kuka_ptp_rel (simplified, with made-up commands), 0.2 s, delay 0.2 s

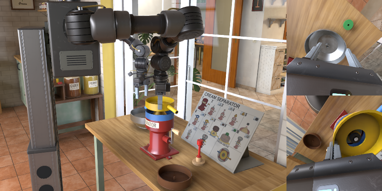R joints 94 3 -115 109 -66 -4 31, 413 -45 267, 0 0 -100, 29 96 0, 2. L joints 85 57 -122 95 -54 -5 -107, 452 456 181, -1 0 -100, 81 58 -1, 78. Torso joints 915. Base. Camera 28 -1229 678, 24 93 -28, 97 -25 0

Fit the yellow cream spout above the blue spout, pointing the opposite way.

R: PTP_REL {A1 -0.02, A2 0.19, A3 -0.02, A4 0.09, A5 0.06, A6 -0.06, A7 -0.12}
R: GRIP(0.0)
L: PTP_REL {A1 -4.79, A2 -1.94, A3 -1.21, A4 -9.89, A5 5.27, A6 4.55, A7 -8.21}
